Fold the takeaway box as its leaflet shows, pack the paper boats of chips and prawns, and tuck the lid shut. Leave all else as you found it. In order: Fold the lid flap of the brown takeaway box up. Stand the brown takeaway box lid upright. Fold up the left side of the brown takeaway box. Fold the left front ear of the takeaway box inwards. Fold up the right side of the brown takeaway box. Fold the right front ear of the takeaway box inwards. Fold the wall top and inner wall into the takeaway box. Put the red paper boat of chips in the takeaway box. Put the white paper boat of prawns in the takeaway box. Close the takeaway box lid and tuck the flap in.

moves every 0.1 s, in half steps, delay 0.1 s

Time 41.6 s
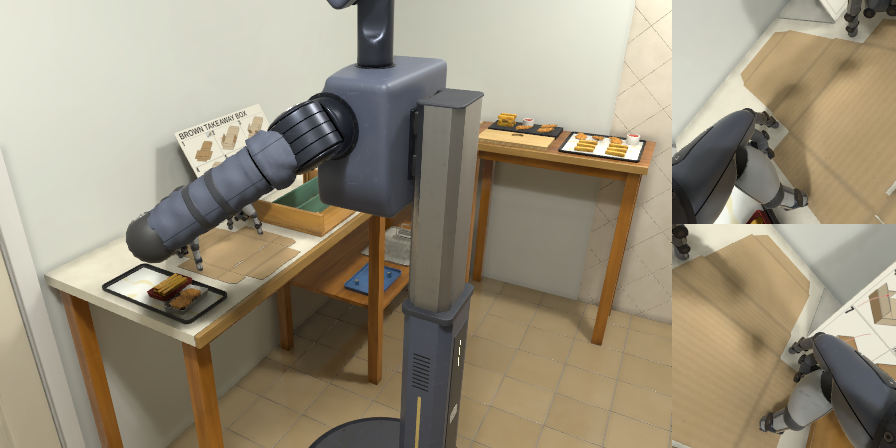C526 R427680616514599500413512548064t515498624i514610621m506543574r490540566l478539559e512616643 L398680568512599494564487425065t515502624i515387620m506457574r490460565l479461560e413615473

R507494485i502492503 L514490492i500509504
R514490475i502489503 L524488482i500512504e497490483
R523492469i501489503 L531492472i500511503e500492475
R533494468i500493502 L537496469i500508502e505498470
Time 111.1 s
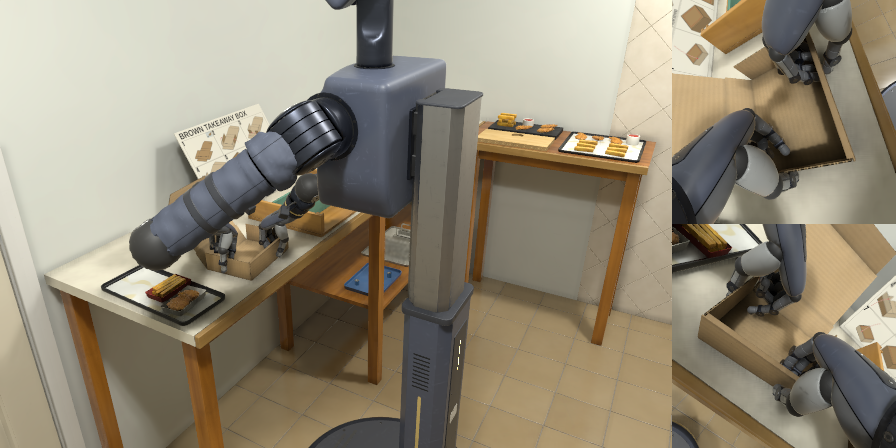C526 R453678576500600501408500540004t515537623i521554621m503559622r487553615l474553608e532641623 L424679561496597475487475404012t514476624i516440624m506457572r490460564l479461558e414617471

Li499494501
hold
R500498500t501512496i500494497r501494497 Lr500500501
R499496501t500504499i500498499r500498499
R499492501t500499500i500501500m500501500r500501500l500501500
R499492501t500498500i500502500m500502500r500502500l500502500 Lm500500501
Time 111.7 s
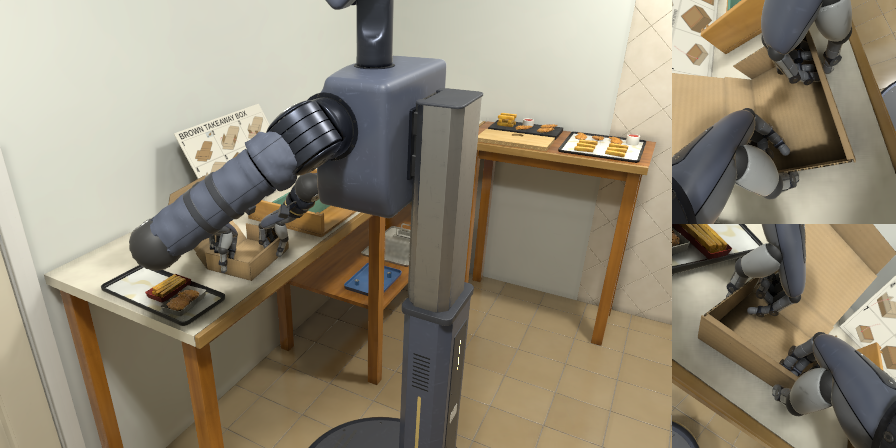C526 R453678576500600500408500540006t515536624i521554621m503559622r487553615l475553608e532641623 L424679561496597475487475404013t514476625i516440624m506457572r490459564l479461558e414617471

R499488501t500497499i500503500m500504500r500503500l500503500 Ll500500501
R499470501499500496500t500497499i500504500m500505500r500504500l500505500e483494505
R499452499496500493500t500488500i500510503m500508502r500510504l499513501e473492507
R503452494496500493500t500490501i500510503r500511505 Lt501499500
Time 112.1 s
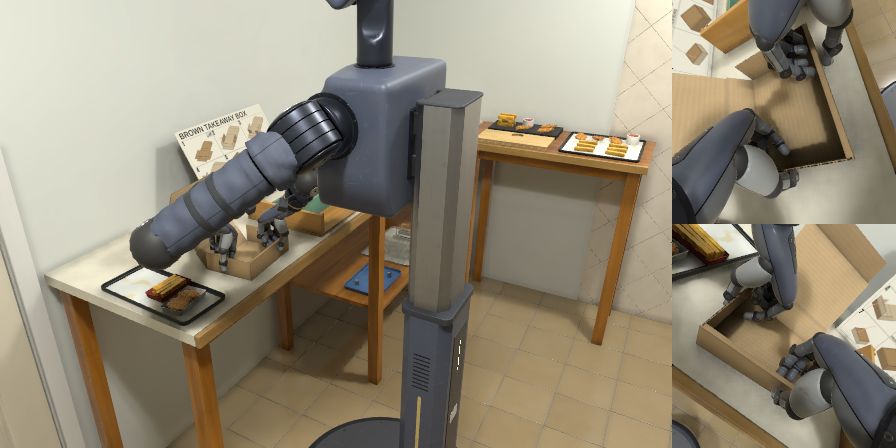C526 R453672576502600500408502540014t515532623i521559621m503564622r487557615l475557608e531640624 L424679561496597475487475404012t514475625i516439624m506457573r490459564l479461559e414617471

R510462490497500491500i500508503m501504502r500510504l499510501
R517476483497500491500i500505502m501502502r501507503l499508500
R520488480497500494500
R516502487l499503500
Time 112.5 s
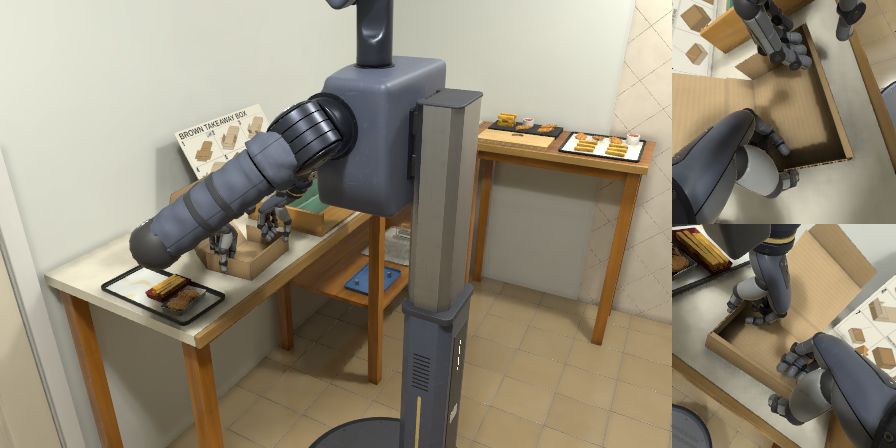C526 R456665573507600497409508540032t515523624i522569625m504570625r487570621l473571609e526640623 L424679561496597475487475404012t514475625i516440624m506457573r490459565l479461559e414617471

R506512494m500501500r500501500
R500516500i499501500
R499514501
Ri500502500
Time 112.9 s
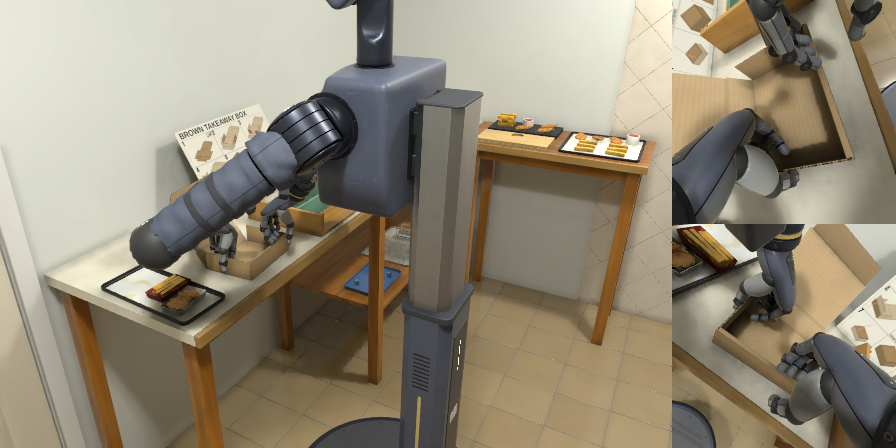C526 R457667572507600497409508540032t515523624i521569625m504571625r488571621l472573609e527641622 L424679561496597475487475404012t514475625i516439624m506457573r490459565l479461559e414617471

hold
Ri500503501
Ri500504501
R499500501500500500500
hold
R499502501
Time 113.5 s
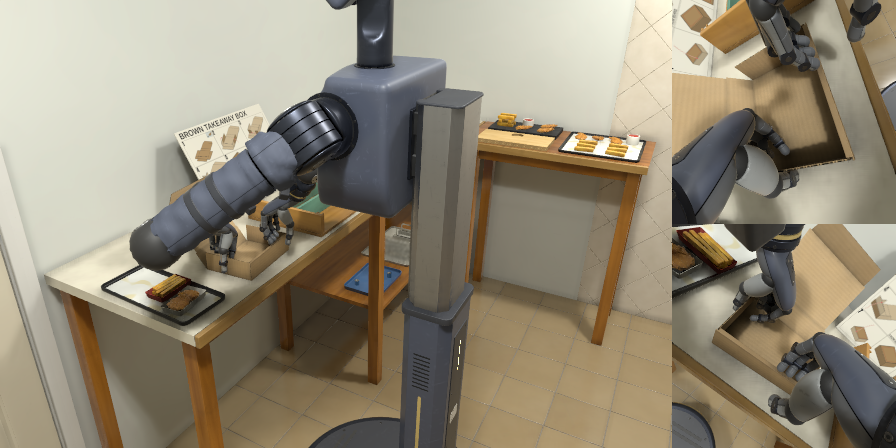C526 R457667572506600497408507540033t515523624i521572625m504571625r488571621l472573609e528641622 L424679561496597475487475404012t514475625i516439624m506457573r490459565l479461559e414617471

Ri500499500
hold
Rt500498500i500500499m500501500r500502500l500502500
Rt500490500i500509500m500510500r500510500l501508500 L500494497t500502500i499491502r500500501
Rt500490500i500510500r500510500 L500478494t500514501i498478503m500500501
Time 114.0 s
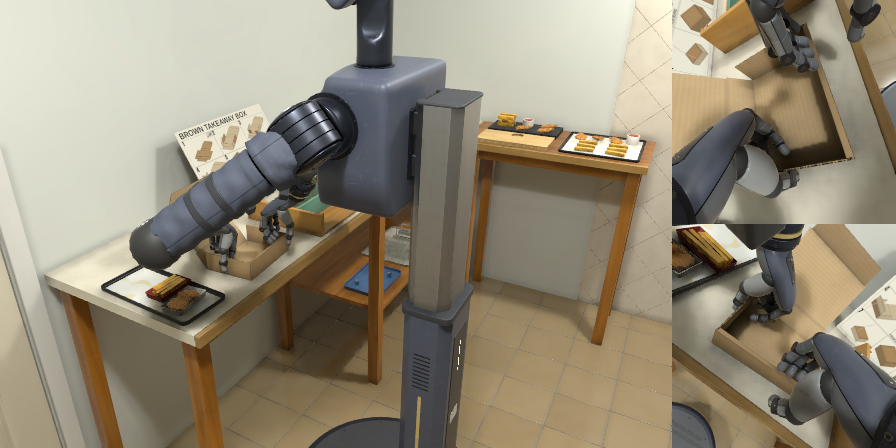C526 R457667572507600497408507540035t514522624i521572625m504572625r488573621l472575609e528641622 L424679561496597475487475404012t515475625i516439624m506457573r490459565l479461559e414617471

R500496500l500506500 L500454494t500526500i499469501l500500501
R503488500500500497500l499504500 L504434493t500526499i500473499
R508476506500494497500 L506428489503496500500
R511464517500484503500 L507432482510492499500
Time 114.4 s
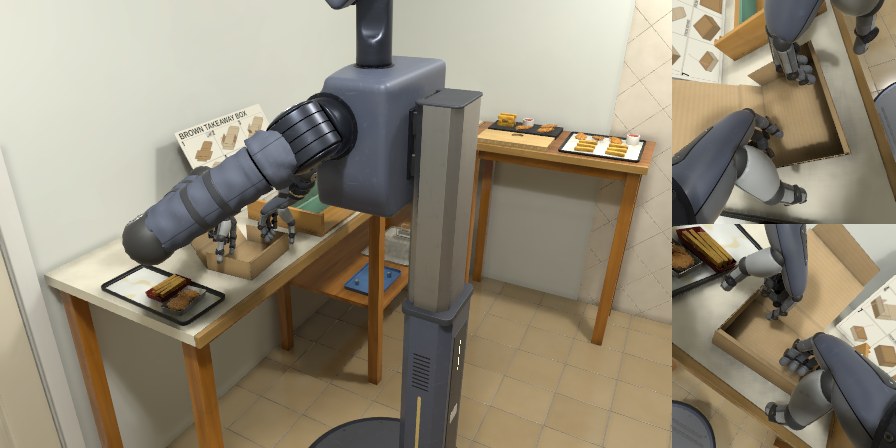C526 R457665572508600497408509539053t514513624i521581625m504581625r488582621l473583609e527641622 L424668559496597475487475404055t514501625i514405626m506457574r490459565l478461560e412614470

R519462537501470507500 L506438472524482499500
R528468560501452510500 L506448458538470499500
R532472575500440511500 L507466462533472499500
R534474584498434513500 L506484480517486500500
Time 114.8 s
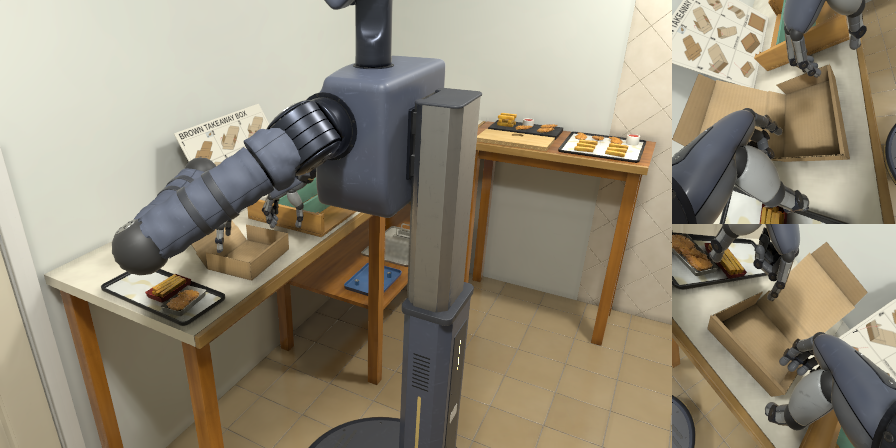C526 R461658582503600499401503512053t515513624i521581625m504581625r488582621l472584609e535632635 L425656553499600495503495400061t514505624i515402625m506457574r490459565l478461560e414610455

R541476585497432514500 L500496497506496500500
R557476578497432514500
R549480556498452513500
R522488523499480507500
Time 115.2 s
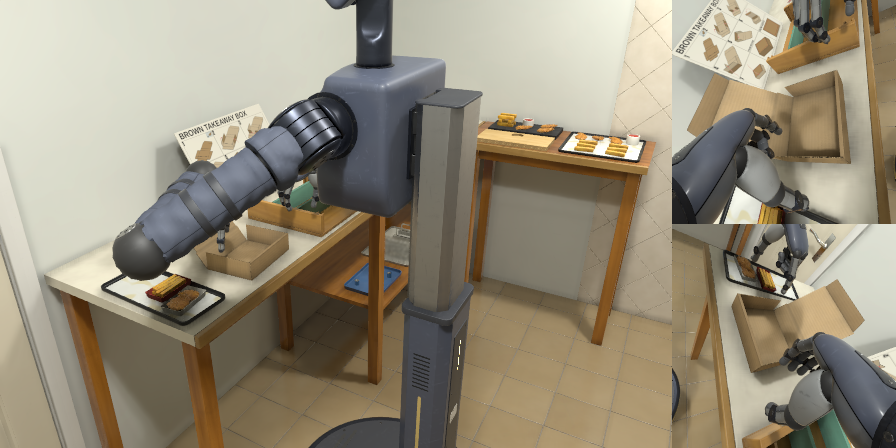C526 R472652599494600498407493463053t515513624i521581625m504581625r488582621l472584609e561601653 L426654552499600500507500400061t514505624i515402625m506457574r490459565l478461560e417609448

hold
hold
hold
L501500501
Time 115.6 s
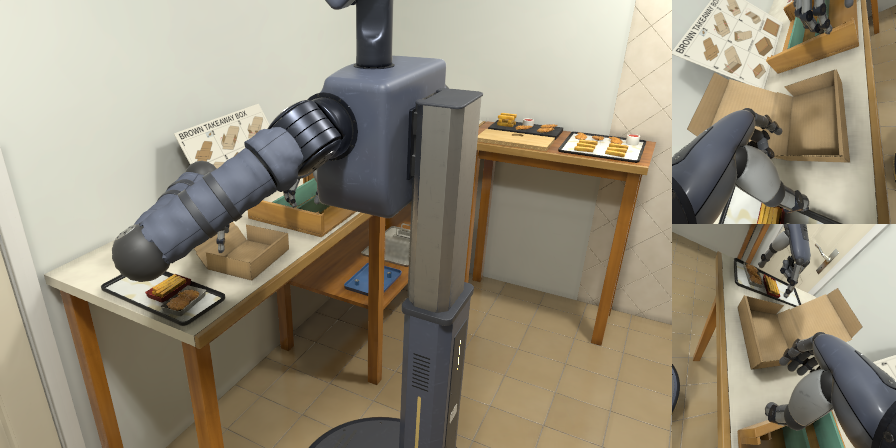C526 R473651600492600497409492459053t515513624i521581625m504581625r488582621l472584609e566593654 L426654552499600500507500400061t514505624i515402625m506457574r490459565l478461560e417609448

hold
R503502500
L501500499
hold
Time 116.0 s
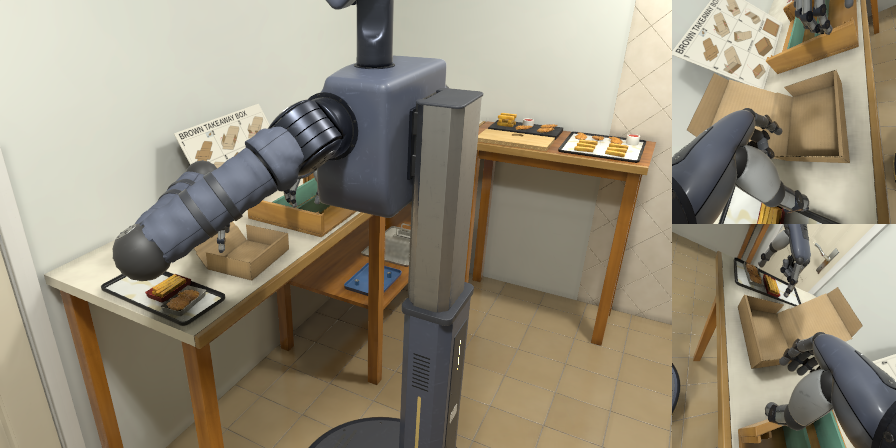C526 R473652600492600497409492459053t515513624i521581625m504581625r488582621l472584609e566593654 L426654552499600500507500400061t514505624i515402625m506457574r490459565l478461560e417609448

hold
hold
Li500499500
Lt501504499i501493498m500498506r500501502
Lt501515496i503483493m498485527r499499516l501501507
